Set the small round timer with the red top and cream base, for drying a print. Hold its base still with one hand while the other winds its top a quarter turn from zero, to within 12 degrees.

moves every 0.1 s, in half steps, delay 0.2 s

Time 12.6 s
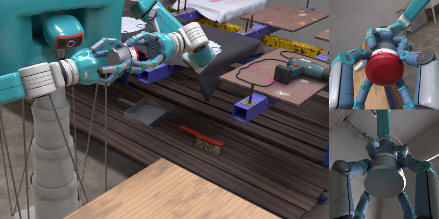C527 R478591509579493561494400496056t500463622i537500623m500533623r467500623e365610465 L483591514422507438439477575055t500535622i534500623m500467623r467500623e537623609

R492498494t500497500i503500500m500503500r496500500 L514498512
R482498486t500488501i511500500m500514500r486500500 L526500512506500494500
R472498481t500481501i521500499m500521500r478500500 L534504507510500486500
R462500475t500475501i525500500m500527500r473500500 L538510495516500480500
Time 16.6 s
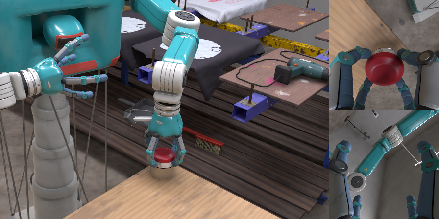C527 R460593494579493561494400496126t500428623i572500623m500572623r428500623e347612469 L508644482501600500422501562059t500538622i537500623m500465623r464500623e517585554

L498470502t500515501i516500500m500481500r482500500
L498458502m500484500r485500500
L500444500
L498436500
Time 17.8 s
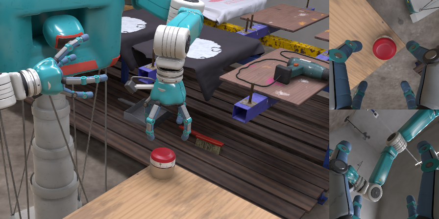C527 R460593494579493561494400496126t500428623i572500623m500572623r428500623e347612469 L508624482501600500422501562095t500554623i554500623m500446624r446500623e519574554

hold
hold
hold
hold
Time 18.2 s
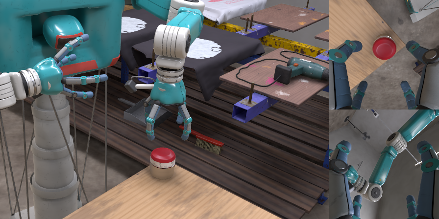C527 R460593494579493561494400496126t500428623i572500623m500572623r428500623e347612469 L508623482501600500422501562095t500554623i554500623m500446624r446500623e519574554

hold
hold
hold
hold
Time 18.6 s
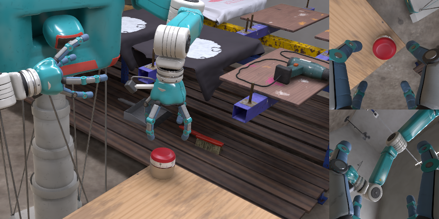C527 R460593494579493561494400496126t500428623i572500623m500572623r428500623e347612469 L508624482501600500422501562095t500554623i554500623m500446624r446500623e519574554

done
